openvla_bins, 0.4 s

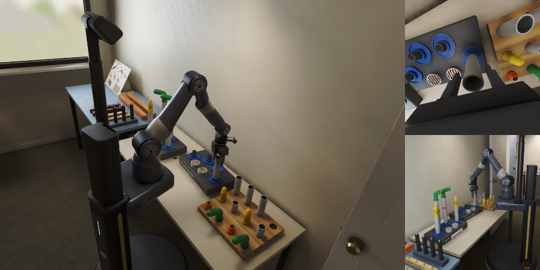R 91 156 1537, -8 87 48, 51 45 -73, 59. Base. Camera 1085, 8 -87 -49

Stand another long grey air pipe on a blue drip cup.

131 106 115 128 128 128 137 128 128 128
